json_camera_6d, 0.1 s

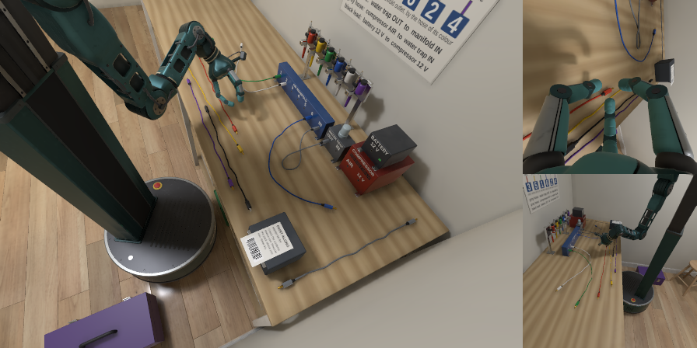R -88 -271 865, 46 85 25, -32 42 -85, 30, tips 0 -23 152, 21 12 153, -20 12 153. Base. Camera 1432, 9 -54 -84
{"arm": {"position": [-0.088, -0.271, 0.865], "rotation": [0.831, -0.307, -0.464, -0.318, 0.423, -0.848], "gripper": 0.030, "thumb": [0.000, -0.023, 0.152], "index": [0.021, 0.012, 0.153], "middle": [-0.020, 0.012, 0.153]}, "base": [0.000, 0.000, 0.000]}

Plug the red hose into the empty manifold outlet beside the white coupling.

{"arm": {"position": [-0.102, -0.250, 0.860], "rotation": [0.794, -0.166, -0.585, -0.501, 0.367, -0.784], "gripper": 0.030, "thumb": [0.000, -0.023, 0.152], "index": [0.021, 0.012, 0.153], "middle": [-0.020, 0.012, 0.153]}, "base": [0.000, 0.000, 0.000]}
